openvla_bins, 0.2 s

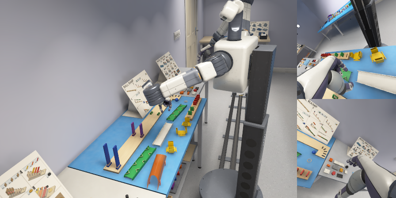R 486 -337 1838, 9 90 42, -81 -18 56, 96, tips 15 -12 123, 21 106 124, 4 106 125, -13 107 122, -28 104 102. L 122 79 1517, 8 91 41, -95 19 -23, 23, tips 15 -21 125, 15 -73 125, 7 -44 74, -10 -40 66, -21 -39 59. Base. Camera 842, -9 -90 -42

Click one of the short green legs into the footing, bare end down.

128 128 128 128 128 128 255 128 128 128 128 128 128 128 128 128 128 128 128 128 128 128 158 123 141 131 155 140 61 128 128 128 128 128 128 128 128 128 128 128 128 128 128 128 128 128 128
